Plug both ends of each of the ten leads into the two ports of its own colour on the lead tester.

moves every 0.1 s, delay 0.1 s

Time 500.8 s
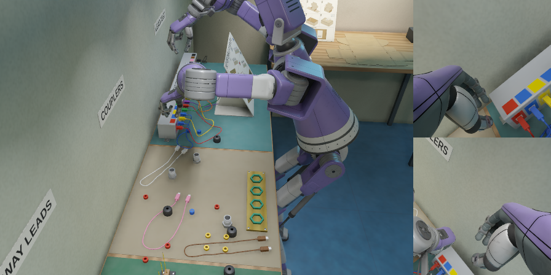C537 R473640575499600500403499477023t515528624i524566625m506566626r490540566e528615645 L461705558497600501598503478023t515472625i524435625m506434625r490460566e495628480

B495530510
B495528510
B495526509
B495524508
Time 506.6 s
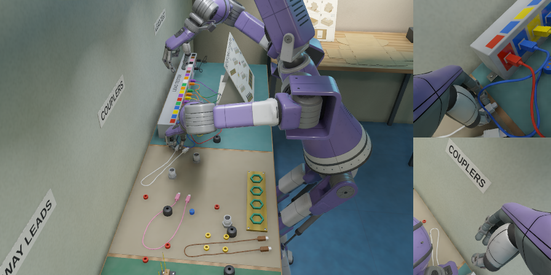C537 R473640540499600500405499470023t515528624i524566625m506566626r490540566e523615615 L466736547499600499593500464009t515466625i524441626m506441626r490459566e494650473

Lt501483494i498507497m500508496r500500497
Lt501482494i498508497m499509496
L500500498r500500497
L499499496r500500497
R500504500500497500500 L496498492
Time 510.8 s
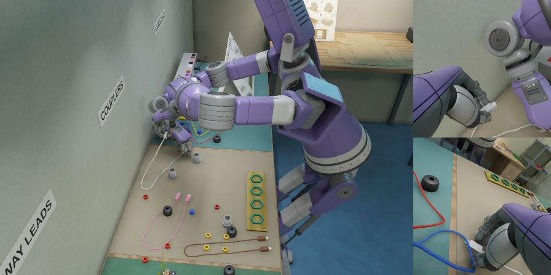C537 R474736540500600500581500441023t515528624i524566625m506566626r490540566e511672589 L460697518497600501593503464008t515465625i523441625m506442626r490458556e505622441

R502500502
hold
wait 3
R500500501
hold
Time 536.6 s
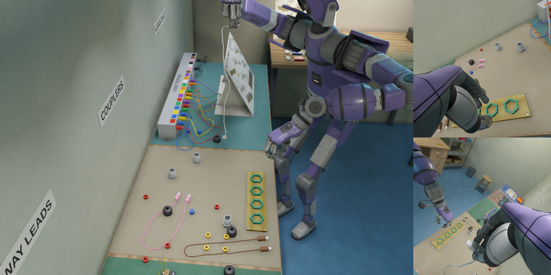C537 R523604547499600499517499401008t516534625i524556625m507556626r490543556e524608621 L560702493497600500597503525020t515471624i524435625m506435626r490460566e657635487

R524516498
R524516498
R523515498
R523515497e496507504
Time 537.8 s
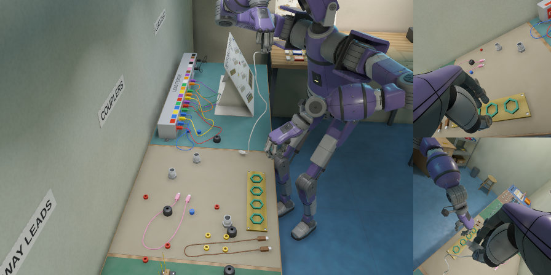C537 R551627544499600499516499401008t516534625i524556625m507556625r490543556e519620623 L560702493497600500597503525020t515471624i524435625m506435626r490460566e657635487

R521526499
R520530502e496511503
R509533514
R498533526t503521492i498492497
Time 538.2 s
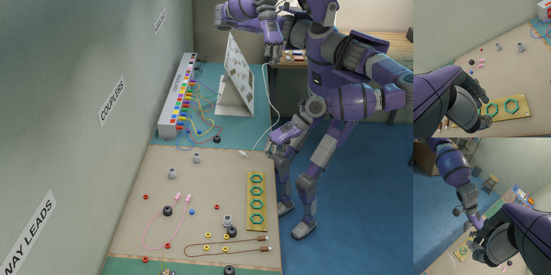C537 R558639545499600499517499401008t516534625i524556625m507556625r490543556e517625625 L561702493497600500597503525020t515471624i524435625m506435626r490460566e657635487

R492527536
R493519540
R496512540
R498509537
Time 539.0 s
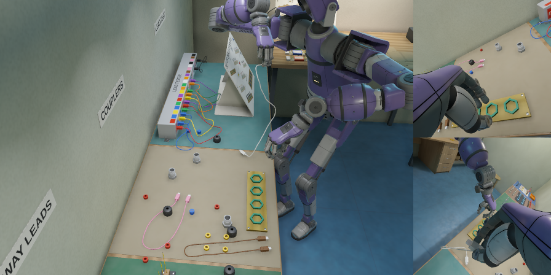C537 R556651575499600499516499401007t516534624i524557625m507556625r490543556e514636654 L560702493497600500597503525020t515471624i524435625m506435626r490460566e657635487

R501505523
R500503515e504499519
R500502507e502499511
hold
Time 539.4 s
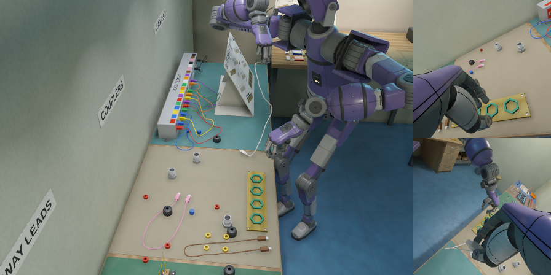C537 R556652582499600499517499401007t516534624i524557625m507556625r490543556e515637663 L560702493497600500597503525020t515471624i524435625m506435626r490460566e657635487

Rt501520493i498490497
hold
hold
hold
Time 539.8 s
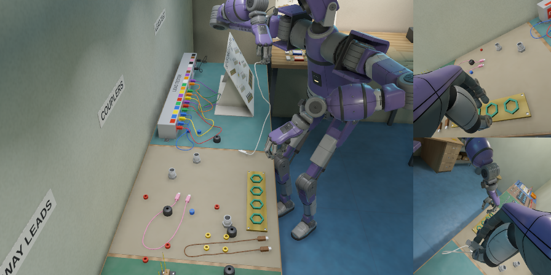C537 R556653582499600499517499401008t516534625i524557626m507556625r490543556e515637663 L560702493497600500597503525020t515471624i524435625m506435626r490460566e657635487

hold
hold
hold
R500500501
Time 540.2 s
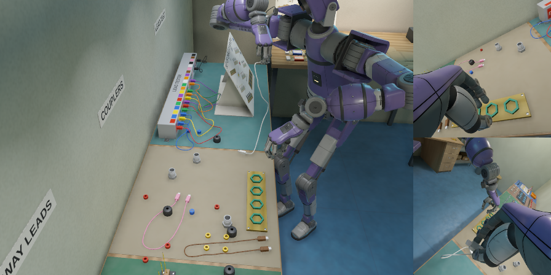C537 R556653582499600499517499401008t516534625i524557626m507556625r490543556e515637663 L560702493497600500597503525020t515471624i524435625m506435626r490460566e657635487

hold
hold
hold
hold
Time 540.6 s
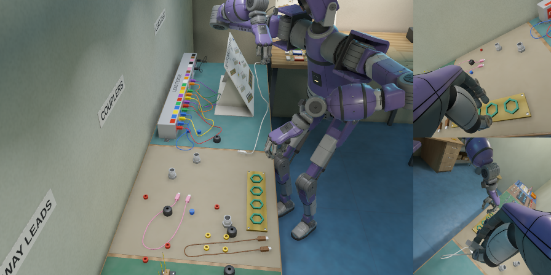C537 R556653582499600499517499401008t516534625i524557626m507556625r490543556e515637663 L560702493497600500597503525020t515471624i524435625m506435626r490460566e657635487

hold
hold
R500500500500499500500
R500500500500496500500
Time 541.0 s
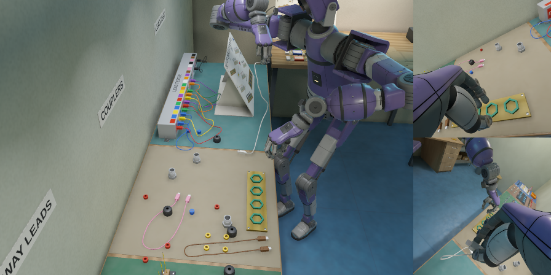C537 R556653582499600499517499401008t516534625i524557626m507556625r490543556e515637663 L560702493497600500597503525020t515471624i524435625m506435626r490460566e657635487

R500500500500491500500
R500500500500483500500
R499499499500477500500
R499500499500473500500
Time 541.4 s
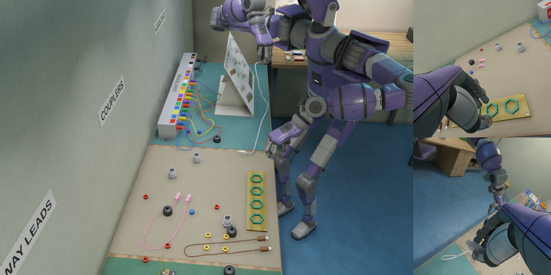C537 R556653582499600499537499407008t516534625i524557626m507556625r490543556e515640661 L560702493497600500597503525020t515471624i524435625m506435626r490460566e657635487

R500500500500471500500
R500500500500470500500
R500500500500470500500t500521492m499490495
R500500500500471500500
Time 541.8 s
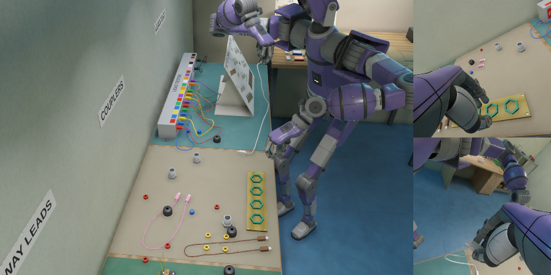C537 R556653582500600499572499430008t516534625i524557626m507556625r490543556e513645654 L560702493497600500597503525020t515471624i524435625m506435626r490460566e657635487

R500500500500473500500
R500500500500479500500
R500500500500486500500e499500490
R500500500
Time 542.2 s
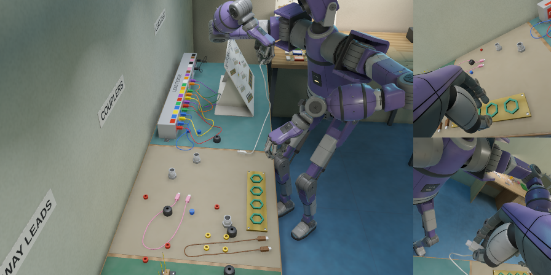C537 R556653582501600498590499455008t515534624i524557626m507557626r490543556e513647647 L560702493497600500597503525020t515471624i524435625m506435626r490460566e657635487

hold
hold
hold
hold
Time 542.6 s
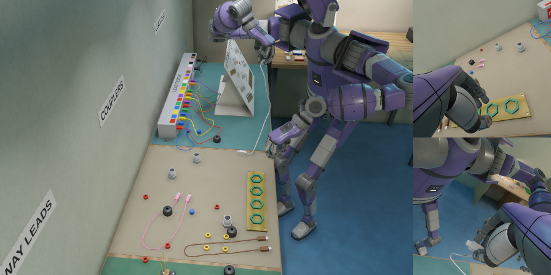C537 R556653582501600498590499457008t515534624i524557626m507557626r490543556e513646647 L560702493497600500597503525020t515471624i524435625m506435626r490460566e657635487

R496502500500504500500
R492505500500510500500
R485509501500520500500
R480512501500527500500
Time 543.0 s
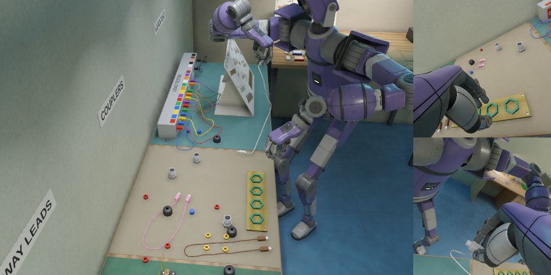C537 R553655582500600499583499444008t515534624i524557626m507557626r490543556e513647652 L560702493497600500597503525020t515471624i524435625m506435626r490460566e657635487

R477514501500531500500
R477515500500532500500
R476515500500532500500
R476515500500533501500
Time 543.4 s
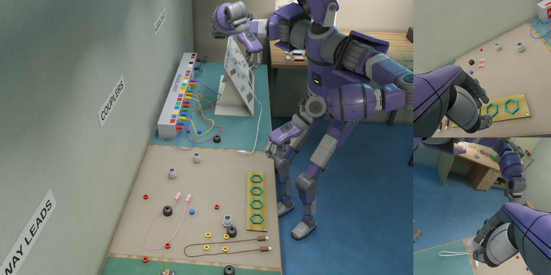C537 R543661582500600499551499414008t515534624i524557626m507557626r490543556e516648665 L560702493497600500597503525020t515471624i524435625m506435626r490460566e657635487

R476515500500533501500t502520493m498489495
R477515500500532500500e507498522
R476514500499532500500e507497519
R476514501499532501500
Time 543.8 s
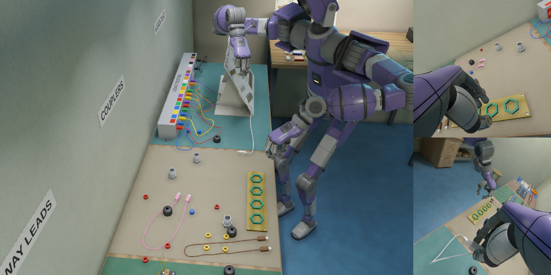C537 R533667582499600499506499400008t515534625i524557626m505556626r490543556e519648674 L560702493497600500597503525020t515471624i524435625m506435626r490460566e657635487

R477515501500532500500i498490496m500490496
R477515500500532500500
R476514500500532500500
R476514500500532500500
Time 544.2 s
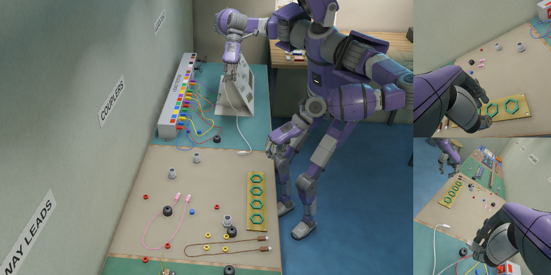C537 R523673583499600500462499408008t515534625i525557626m506557626r490543556e519649675 L560702493497600500597503525020t515471624i524435625m506435626r490460566e657635487

R477515500500533500500
R478514500500531501500
R483511500500523501500
R488507500500516500500
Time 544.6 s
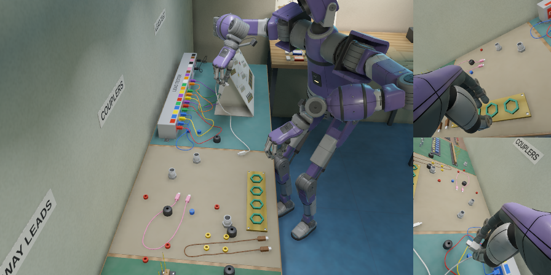C537 R515678583499600500428499431008t515534625i525557626m506557626r490543556e518651671 L560702493497600500597503525020t515471624i524435625m506435626r490460566e657635487

R495504500500508500500
hold
R500500500
hold
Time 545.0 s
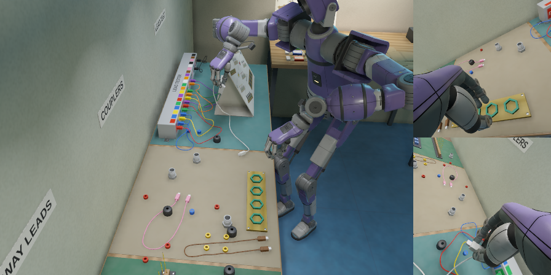C537 R513679583499600500423499436008t515534625i525557626m506557626r490543556e518652670 L560702493497600500597503525020t515471624i524435625m506435626r490460566e657635487

hold
hold
hold
hold
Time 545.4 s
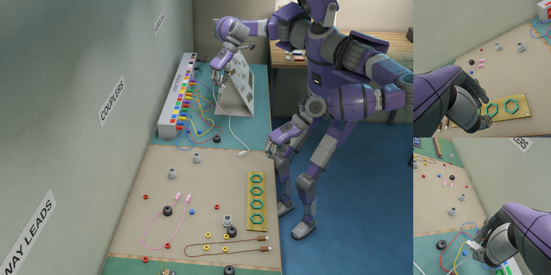C537 R513679583499600500423499436008t515534625i525557626m506557626r490543556e518652670 L560702493497600500597503525020t515471624i524435625m506435626r490460566e657635487

L498502504500495500500t500501500i500499500m500499500
L495504509500489500500
L491507517500481500500
L487509523500474500500
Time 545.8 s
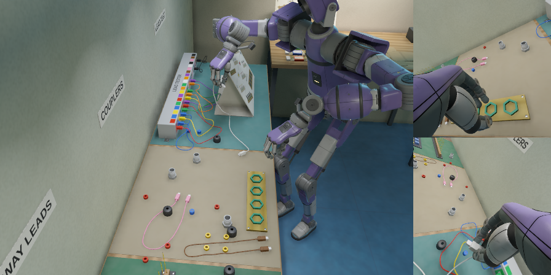C537 R513679583499600500423499436008t515534625i525557626m506557626r490543556e518652670 L559704497498600499592502539022t515472624i524435625m506434626r490460566e653636487

L485511526500469500500e452500498
L484511527500467500500e441499502
L484511528500467501500
L485512528500467500500
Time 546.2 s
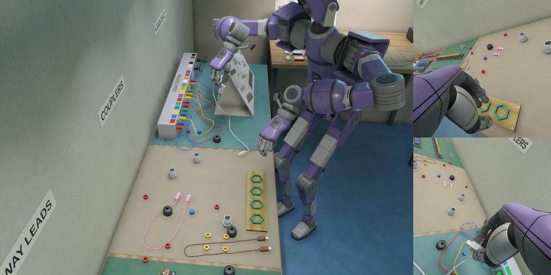C537 R513679583499600500423499436008t515534625i525557626m506557626r490543556e518652670 L553708508498600499567502575022t514472624i524435625m506434626r490460566e630636487

L485511527500467500500
L486512526500467500500e441513522
L485512527500467500500e444513526
Rm500489494 L485511526500468500500e449515529
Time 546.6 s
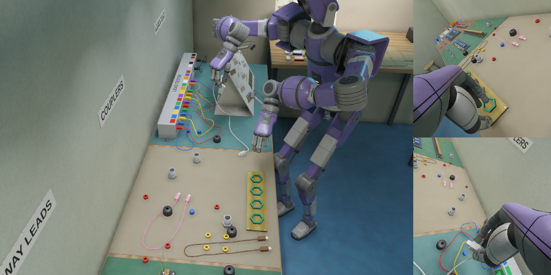C537 R513679583499600500423499436008t515534625i525557626m506557626r490543556e518651670 L547713518499600498526502597022t514472624i524435625m506434626r490460566e606641496

L485512527500467499500
L486510526500468500500e459514533
L486512528500467500500e459504538
L485512526500469500500e464501538
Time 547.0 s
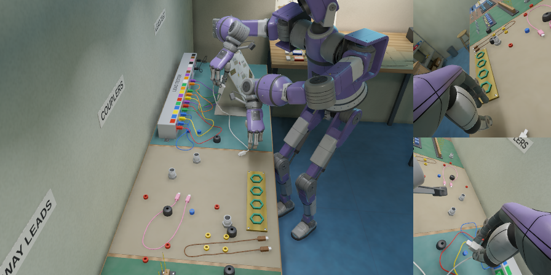C537 R513679583499600500423499436007t515534625i525557626m507556626r490543556e518652670 L541718530500600498480502598022t515472624i524435625m506434626r490460566e589646510

L486517523500471500500e471511535
L489522519500476500500
L494521512500485500500
L497515504
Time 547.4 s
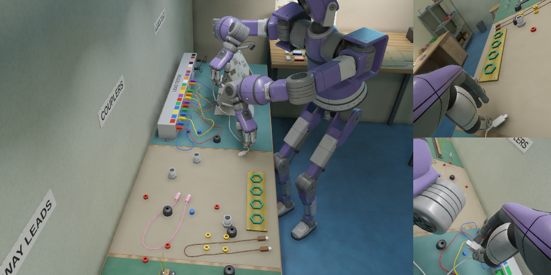C537 R513679583499600500423499436007t515534625i525557626m507556626r490543556e518652670 L536725538502600498448503586022t515472624i524435625m506434626r490460566e579653522

L500507500
hold
L500500500
hold
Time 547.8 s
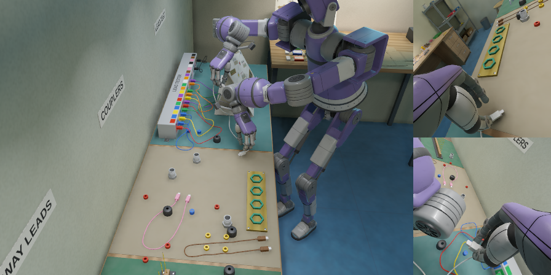C537 R513679583499600500423499436007t515534625i525557626m507556626r490543556e518652670 L536727538501600498448502585022t515472624i524435625m506434626r490460566e579654522

hold
L500503500
L500507499501500501500
L500513500
L500516500501500501500
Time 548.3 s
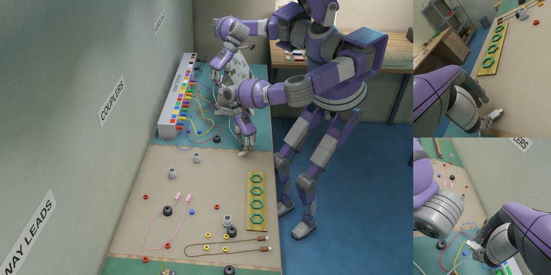C537 R513679583499600500423499436007t515534625i525557626m507556626r490543556e518652670 L536730538500600499448501585022t515472624i524435625m506434626r490460566e580655522

L499515503501500501500
L497510504
L496505506
L496501506
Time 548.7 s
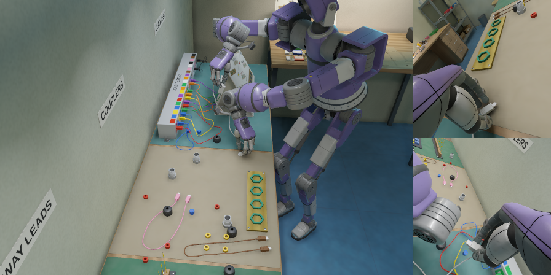C537 R513679583499600500423499436007t515534625i525557626m507556626r490543556e518652670 L535735539500600500448500585022t515472624i524435625m506434626r490460566e579658524

L496499506
L497498505
L500495501
L502491497
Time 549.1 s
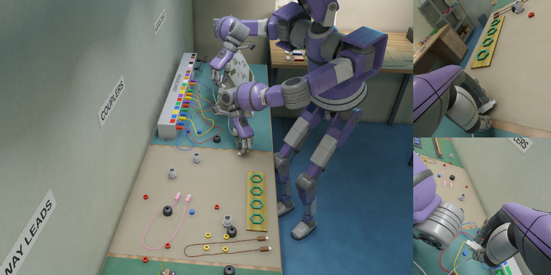C537 R513679583499600500423499436007t515534625i525557625m507556626r490543556e518652670 L534734541500600500448500585022t515472624i524434625m506434626r490460566e578658526

L502491496
L502494497
hold
hold
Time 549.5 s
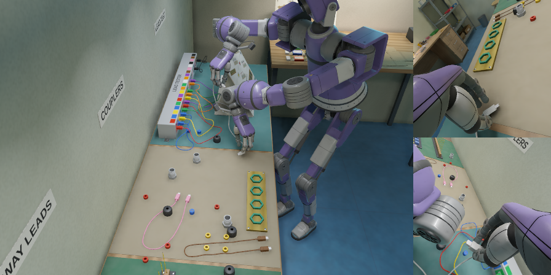C537 R513679583499600500423499436007t515534625i525557625m507556626r490543556e518652670 L535731540499600500448500585022t515472624i524434625m506434626r490460566e579657523

hold
hold
hold
hold
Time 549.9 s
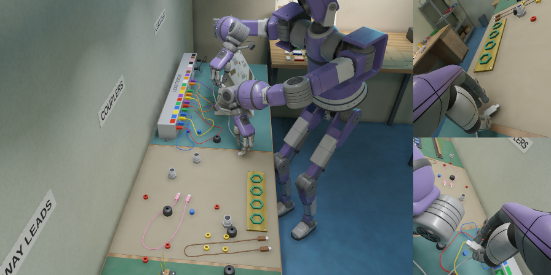C537 R513679583499600500423499436007t515534625i525557626m507556626r490543556e518652670 L535731540499600500448500585022t515472624i524434625m506434626r490460566e579657524

hold
R501492499500502498500
R502482498501505496500
R502466497501510493500
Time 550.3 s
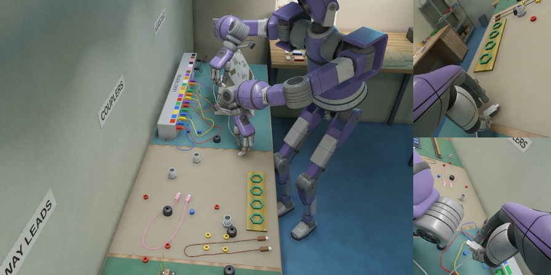C537 R514676582502600500421501438007t515534625i525557625m507556626r490543556e517650668 L535731540500600500448500585022t515472624i524434625m506434626r490460566e579657524

R503454497501514491500e492473475
R504450497503520489500e493459474
R503453498504525489500e497450475
R501466500505529492500e501450479
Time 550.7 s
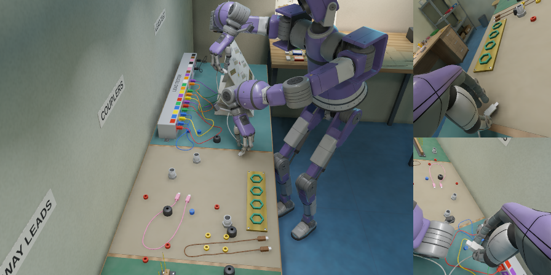C537 R516657581516599501409515462007t515534625i525557625m507556626r490543556e514635658 L535731540500600500448500585022t515472624i524434625m506434626r490460566e579657524

R499483502506530496500e505458486 Le499500500
R496499504506530499500e506466489
R494512506506530502500e507470493
R493524507505530506500e506477493
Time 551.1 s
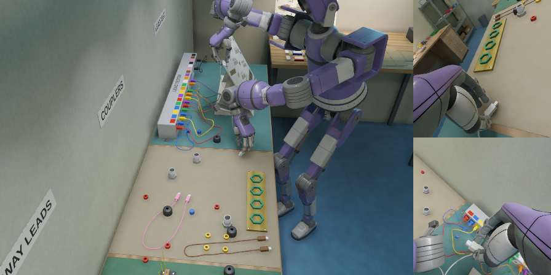C537 R514654583520598501402520504007t515534625i525557625m507556626r490543556e516620653 L535731540499600500448500585022t515472624i524434625m506434626r490460566e579657524

R492534508504530508500e506480491
R492541509503529509500e505484488
R492540509503525510500e505484486
R493536508502520509500e504488484
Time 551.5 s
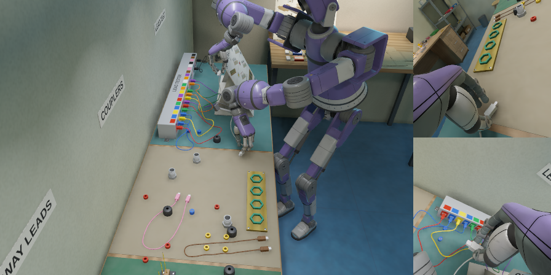C537 R511670586508600501410507544007t515534625i525557625m507556626r490543556e519613649 L535731540499600500448500585022t515472624i524434625m506434626r490460566e579656524

R495528505501514507500e502494486
R497518504500509504500e501498490
R498513503501506503500
hold
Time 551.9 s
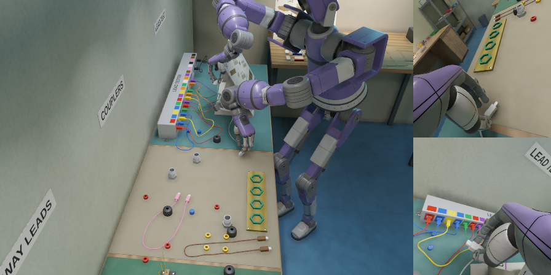C537 R509679588500600501418499557007t515534625i525557625m507556626r490543556e519611645 L535731540500600500448500585022t515472624i524434625m506434626r490460566e579657524

R500502500
hold
hold
hold
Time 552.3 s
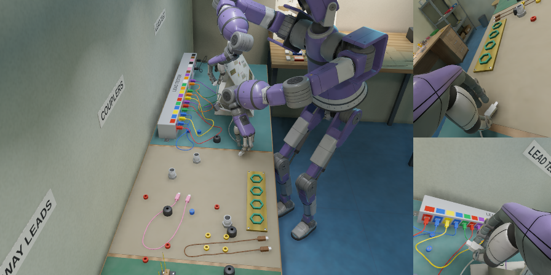C537 R509679588500600502418499558007t515534625i525557625m507556626r490543556e519612644 L535731540499600500448500585022t515472624i524434625m506434626r490460566e579656524

Rt503520493i497490496 L500500501498498499500
L501501501496495497500
L501502502493491495500
L501503503491488493500
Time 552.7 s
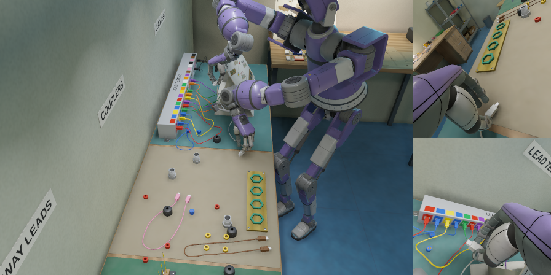C537 R509679588500600502418499558008t516534625i524557626m507556626r490543556e519612644 L536731540503600494442506581022t515472624i524434625m506434626r490460566e577658527

L502503503490487491500
L502504503490487491500
L502507502493491494500
L501510501496496497500
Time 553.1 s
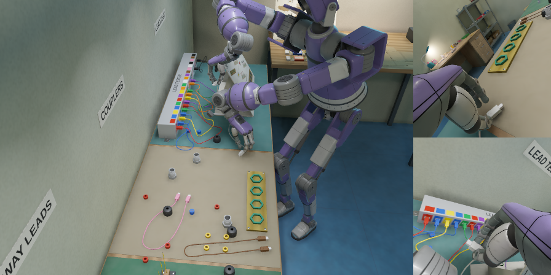C537 R509679588500600502418499558008t516534625i524557626m507556626r490543556e519612644 L537733541516597484431523569022t515472624i524434625m506434626r490460566e573663540

L500509499
L500507499
L500504500
hold
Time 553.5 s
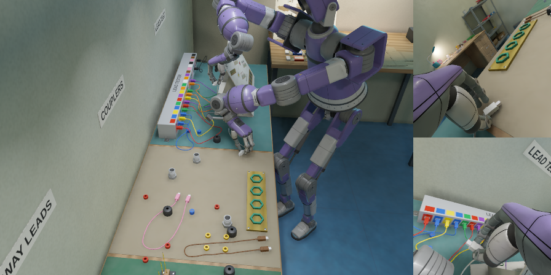C537 R509679588500600502418499558008t516534625i524557626m507556626r490543556e519612644 L537735540517597482431525568022t515471624i524434625m506434626r490460566e573665542

hold
Lt500502501
Lt500499501i500503500m500503500
Lt500497501i500505500m500506500
Lt500496500i500505500
Lt500494500i500505500m500506500
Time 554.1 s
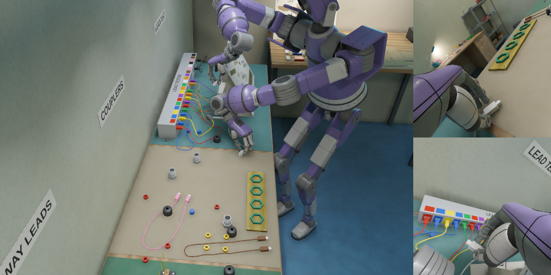C537 R509679588500600502418499558008t516534625i524557626m507556626r490543556e519612644 L537735540517597482431524568017t515470625i524438625m506438626r490460566e573665542

Rt501520493m499490495 Lt500494500i500505500m500506500
Lt500495500i500505500m500506500
Lt500499500i500501500m500506500
Lt500497499i499502499m500501499
